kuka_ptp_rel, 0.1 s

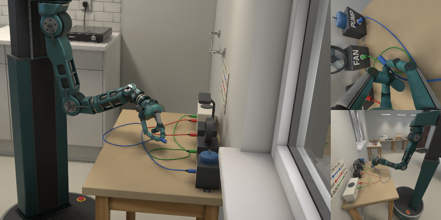R joints -39 6 107 -58 -51 -129, 541 195 830, 67 -3 -74, -74 3 -67, 16, tips 0 29 106, 9 5 149, -9 5 149. Torso joints 581. Base. Camera 1716 -824 1487, -71 62 -33, 65 76 5

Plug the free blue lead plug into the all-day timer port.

PTP_REL {A1 -2.97, A2 -0.63, A3 0.78, A4 -0.33, A5 -0.37, A6 0.13}
GRIP(0.9)
